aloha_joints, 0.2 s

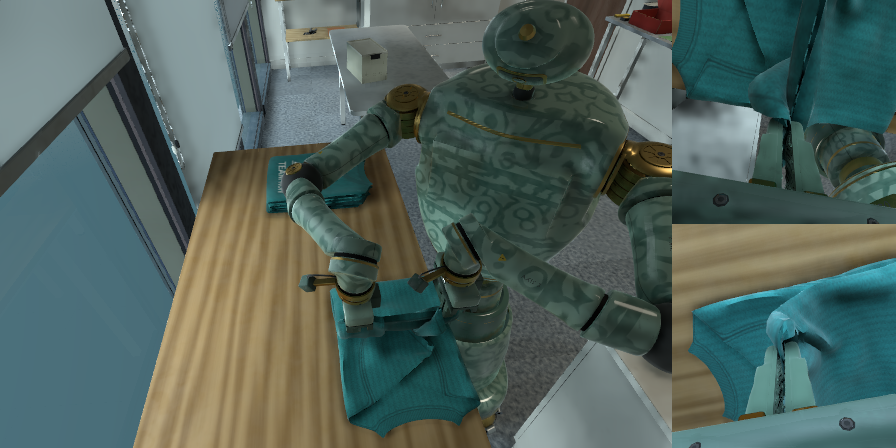R joints 82 22 -73 91 124 -131 -21, 496 -99 957, -5 -5 -100, -72 -69 7, 4. L joints 88 22 -86 118 121 -113 86, 358 34 958, -5 -3 -100, -73 -69 6, 5. Torso joints 318. Base. Camera 838 147 1617, -57 -47 -68, -60 80 -4
[1.540, 0.378, -1.505, 2.056, 2.119, -1.964, 1.499, 0.05, 1.426, 0.390, -1.280, 1.583, 2.162, -2.282, -0.371, 0.04, 0.318, 0.000, 0.000, 0.000]

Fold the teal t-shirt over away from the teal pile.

[1.499, 0.405, -1.497, 2.044, 2.091, -1.952, 1.451, 0.06, 1.412, 0.366, -1.289, 1.545, 2.139, -2.281, -0.385, 0.00, 0.318, 0.000, 0.000, 0.000]
